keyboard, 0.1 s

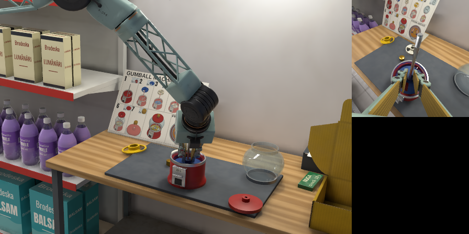R 73 675 1509, -4 77 63, 100 0 6, 20. Camera 789, 1 33 94, 100 -4 0

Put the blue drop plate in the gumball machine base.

> f6 x20
